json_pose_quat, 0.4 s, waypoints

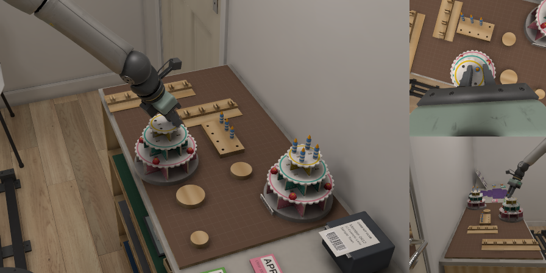R 615 -124 175, 45 15 -88, 33 -94 0, 24. Base. Camera 268 -1200 1004, 30 73 -62, 93 -37 1
{"arm": {"position": [0.615, -0.124, 0.175], "rotation": [0.039, -0.955, -0.165, -0.242], "gripper": 0.024}, "base": [0.000, 0.000, 0.000]}

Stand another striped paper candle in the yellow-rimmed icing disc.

{"arm": {"position": [0.620, -0.122, 0.206]}}
